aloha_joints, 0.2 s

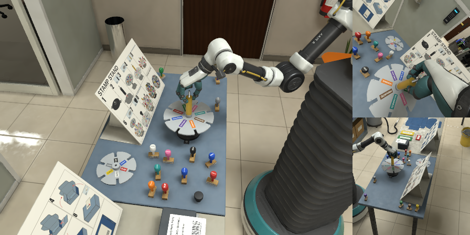R joints 29 1 92 -6 -83 9, 576 -251 198, 0 0 -100, 98 -18 0, 16, tips 10 32 123, 24 61 124, 6 66 125, -10 41 58, -21 40 52. Torso joints 445. Base. Camera 855 491 888, -20 -68 -71, -95 30 -1
[0.500, 0.009, 1.599, -0.104, -1.456, 0.161, 0.17, 0.010, 0.032, 0.123, 0.024, 0.061, 0.124, 0.006, 0.066, 0.125, -0.010, 0.041, 0.058, -0.021, 0.040, 0.052, 0.445, 0.000, 0.000, 0.000]

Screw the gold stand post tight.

[0.510, -0.006, 1.579, -0.172, -1.465, 0.235, 0.01, 0.021, 0.061, 0.111, 0.021, 0.048, 0.120, 0.006, 0.050, 0.119, -0.011, 0.042, 0.056, -0.021, 0.041, 0.051, 0.445, 0.000, 0.000, -0.001]
